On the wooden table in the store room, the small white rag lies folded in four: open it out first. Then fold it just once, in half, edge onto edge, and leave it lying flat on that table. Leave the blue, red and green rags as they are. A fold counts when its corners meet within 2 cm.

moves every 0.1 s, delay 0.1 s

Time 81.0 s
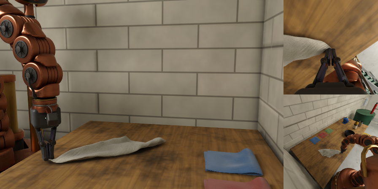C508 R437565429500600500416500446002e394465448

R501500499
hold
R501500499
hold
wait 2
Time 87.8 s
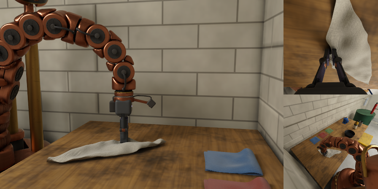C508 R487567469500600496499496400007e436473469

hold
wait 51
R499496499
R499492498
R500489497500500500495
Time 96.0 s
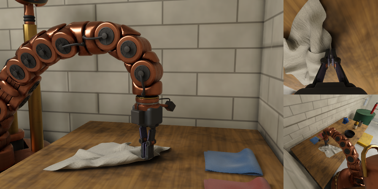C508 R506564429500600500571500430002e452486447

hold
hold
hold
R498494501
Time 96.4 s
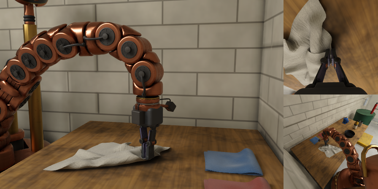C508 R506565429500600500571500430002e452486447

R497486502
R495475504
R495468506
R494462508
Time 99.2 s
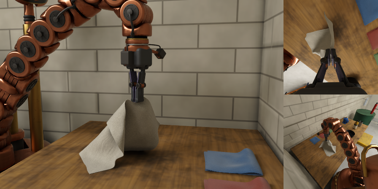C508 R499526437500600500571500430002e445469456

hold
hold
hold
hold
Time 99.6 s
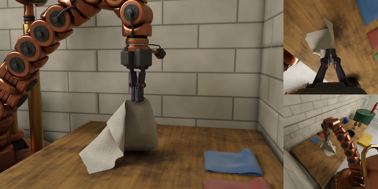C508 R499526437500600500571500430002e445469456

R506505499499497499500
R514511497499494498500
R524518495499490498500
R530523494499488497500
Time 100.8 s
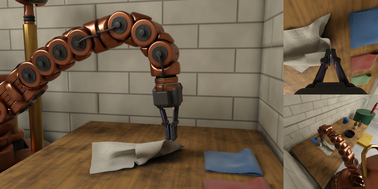C508 R524555431511599496593488466002e462488452

R512525496498491497500
R510518496499494497500
R505511498
hold
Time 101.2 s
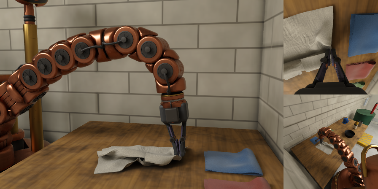C508 R529564429514599495596485475002e464492451

hold
R500500500500499500500
hold
hold
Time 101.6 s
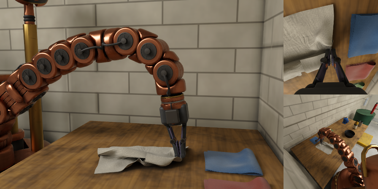C508 R529564429514599495596485475002e464492451

hold
hold
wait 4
R500503500
R500506500
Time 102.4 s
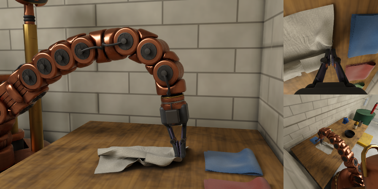C508 R529564429514599495596485475002e464492451

hold
hold
hold
hold
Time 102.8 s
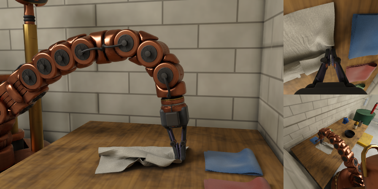C508 R529565429515599495596485475002e464493451

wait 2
R501500499500500500511
R503499499500500500521
R504497498
R505493499
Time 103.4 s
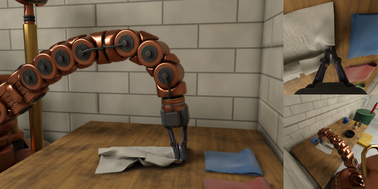C508 R529565429514599495596485475012e465494451

R505483498
R503474498500502500500
R495473496500508500500
R488478495501514500503
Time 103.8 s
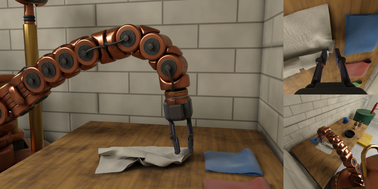C508 R531557428514599495595485473024e466492451

R483486494502518500500
R482494494502519501503
R481499494501519501500
R480501494502519501500
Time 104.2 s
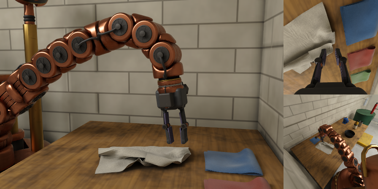C508 R524552426513599494585486449028e460486450

R479499494502520501500
R480498494502520501500
R481500495502519501500
R481499493502519500504
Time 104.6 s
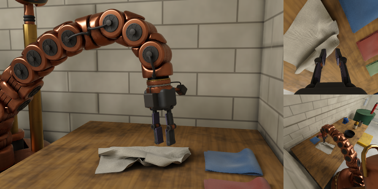C508 R515553424510599493567488427028e454482448

R480499494502520501500
R480500494502520501505
R481500494501519501500
R480500494502519501500
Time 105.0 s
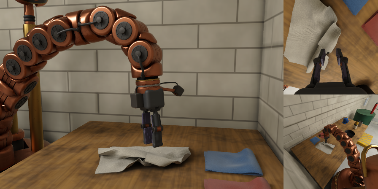C508 R507552421508599493543490410033e448478446

R480499495502519501500
R480499494502519501500
R481499494502519501500
R481500494502519501504
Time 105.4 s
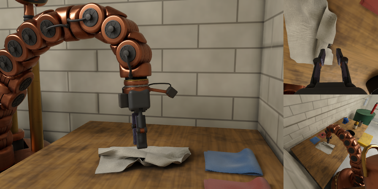C508 R499552419505600494517493402033e442476443

R480500494502519501500e486498491
R481499495502520501504e484497491
R481498495501520500500e484497493
R481499494501519501500e485496492
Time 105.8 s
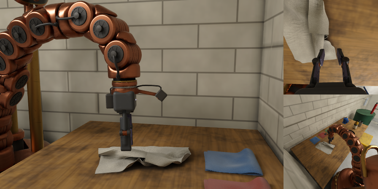C508 R491552416503600496488496401037e435474440

R481501495502519501500
R481501494502519501503
R480499494502519501500
R481498494502519501500
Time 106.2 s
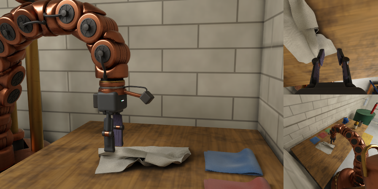C508 R483552414501600497461498408040e429472437

R482499495502519500500
R483500495502517500500
R487500496501512501500
R491500498501508501500
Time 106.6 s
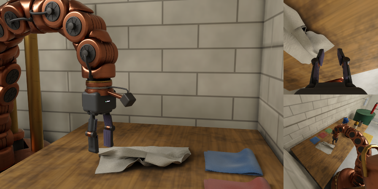C508 R475552412501600500439500421040e423470435

hold
hold
hold
hold
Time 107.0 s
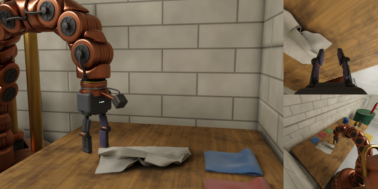C508 R474552412500600500435500424040e423470434

R501506501501502499500
R501513502501503499500
R502521503502503498500
R502526504503503497500
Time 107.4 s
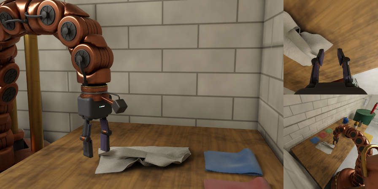C508 R474557412501600502433502426040e423472433

R502526502502503498500
R500522502
R500515500
R500510499
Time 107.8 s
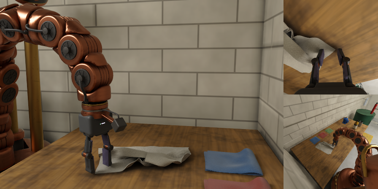C508 R475566413503600504431505428040e424476431

R499505500
hold
hold
R501502502501500500494
R502502503501500500487
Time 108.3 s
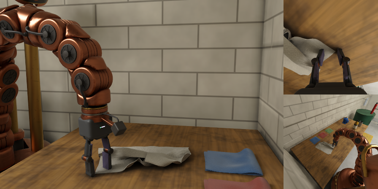C508 R475567413503600503431505428040e424477431

R502502504
R503502504501499500486
R503502504
R503502504
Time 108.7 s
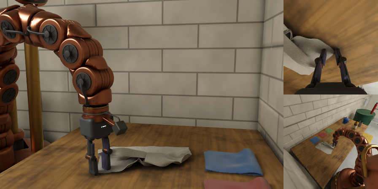C508 R476567414503600504431505428022e425477431

hold
hold
hold
R501502502500500500490
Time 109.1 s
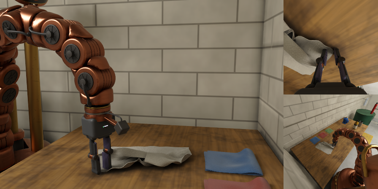C508 R476567414503600504431505428022e425477432

R502502503500500500490
R503502504501500500490
R502502504501500500492
R502502503
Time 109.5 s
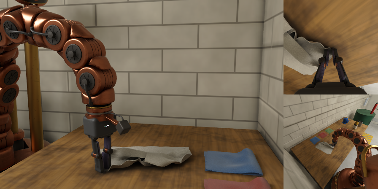C508 R478567416504600504431506428008e426477432

R502502503
hold
hold
R500502501500500500495
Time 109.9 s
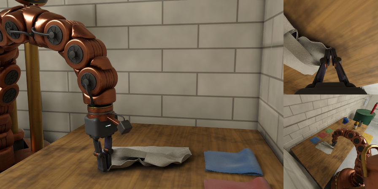C508 R478567416504600504431506428005e426477432

hold
hold
hold
hold
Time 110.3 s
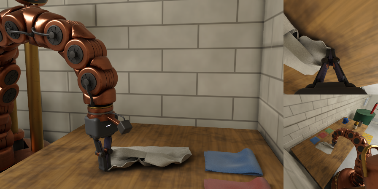C508 R478567416504600504431506428000e426477433

hold
R500501500
R500498501
R501495502
R502492502
R502492502
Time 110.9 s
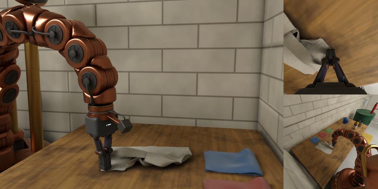C508 R478566417504600504431506428000e426476433

R501495501
R501498500
hold
hold
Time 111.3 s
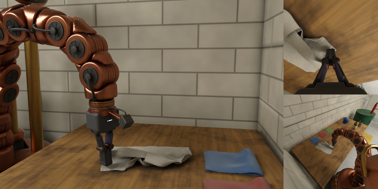C508 R479564417504600504431506428000e427475434

R501502501498500502500
R501505502496500503500
R501508503497500503500
R500507500
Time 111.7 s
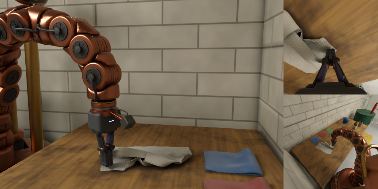C508 R479566418501600501431501427000e430476436

R496505494
R491501488
R486501482
R483501479
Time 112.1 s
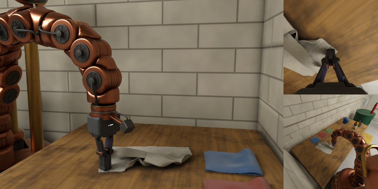C508 R477567415500600501431501428000e427476433

R481501477
R482501477e485503484
R481501477499501501500e485503485
R481501478
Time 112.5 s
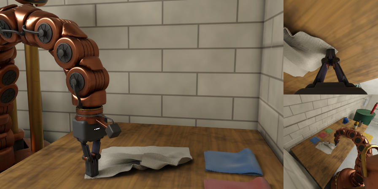C508 R470567405500600501431501428000e421477427

R479501479499502500500
R478501481500503500500
R476501483500504501500
R476501485500504501500
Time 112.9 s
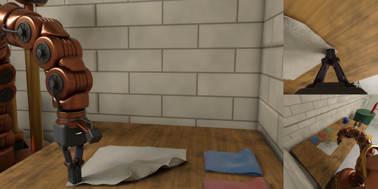C508 R461567397500600500428501430000e413477422

R478501488500504500500
R483500490500503500500
R490500494
hold
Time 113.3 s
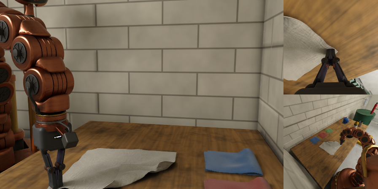C508 R453567392501600501425501434000e407476419

hold
hold
R500493500
R500484501500499500510
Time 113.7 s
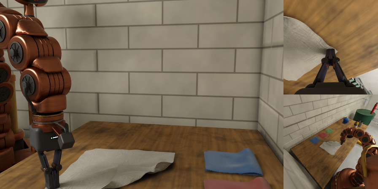C508 R452566392500600501425500434000e407476420

R502477507500495500506
R503476514500490500508
R504484522500485501500
R505494526500482501508
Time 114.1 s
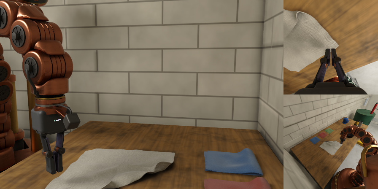C508 R453557397500600500434500425006e406471425

R506499528500481500500
R505499528500481500506
R505499527501481500500
R506499527501480500505
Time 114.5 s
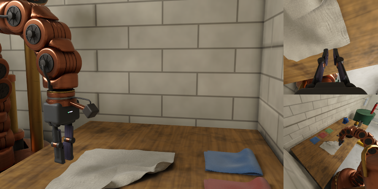C508 R456557409500600500458500409015e406469431

R505500528501480500500
R505500528501480500506
R505499528501481500500e499500508
R506498528500481500505
